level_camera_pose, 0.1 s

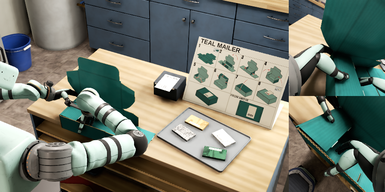R -277 1151 1248, -34 91 -25, 31 36 88, 66, tips 13 -5 104, 17 75 106, 4 73 104. L -313 1109 1375, 83 42 -37, -28 -25 -93, 75, tips 13 1 104, 18 -86 105, 3 -85 106. Base. Camera 1178, -1 62 79, 100 2 0
R431788562466591475531536588066t500500500i500500500m500500500 L422777594583542463472475407075t500500500i500500500m500500500 B500500500

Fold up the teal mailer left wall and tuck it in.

R431789562466590474531537588070t499501500i500502500m499508501 L422778594583542463472475407074t496500500i499503501m500501500
